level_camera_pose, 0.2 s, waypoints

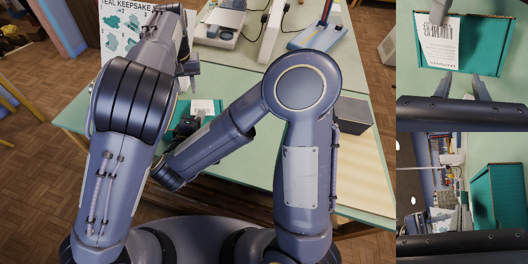R 11 455 388, 34 18 92, -1 98 -18, 0. L -39 443 488, 13 99 1, -99 13 -1, 38. Base. Head 0 54. Camera 577, 0 81 58, 100 0 0
R503614347534518592499598482000 L490611372513599501401513499038 B500500500 E500500

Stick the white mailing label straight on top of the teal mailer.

R500619346533521592499597478000 L497612372503600500400503499039 B500500501
